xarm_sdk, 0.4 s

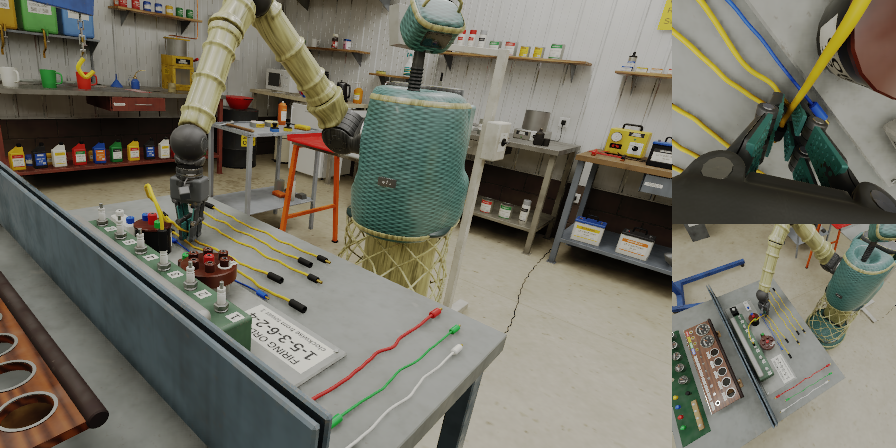R 682 -365 31, 0 0 -100, 27 -96 0, 12. Base. Camera 1486 366 467, -87 -36 -34, -41 91 11
arm.set_servo_cartesian([681.5, -364.9, 31.3, -179.8, -0.2, 16.0])
arm.set_gripper_position(94)
base.move(0.0, 0.0, 0.0)

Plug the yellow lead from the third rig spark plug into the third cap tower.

arm.set_servo_cartesian([681.0, -364.9, 63.6, -179.9, -0.3, 16.0])
arm.set_gripper_position(0)
base.move(0.1, 0.0, 0.0)
